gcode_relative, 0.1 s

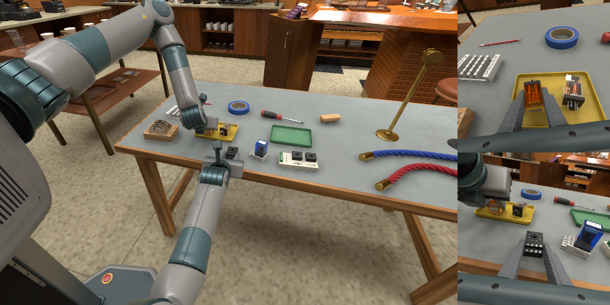R 478 478 20, 11 90 -42, 99 -12 0, 39. L 362 659 26, 3 76 -65, 100 -4 0, 35. Camera 526 -152 563, -7 77 -64, 100 8 -1

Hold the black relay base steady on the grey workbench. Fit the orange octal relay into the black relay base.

T1 G91 G1 X0.0 Y0.1 Z0.0 A0.0 B0.0 C0.0 S0.0
T2 G91 G1 X3.7 Y-3.0 Z13.3 A-1.8 B2.1 C-2.2 S0.0
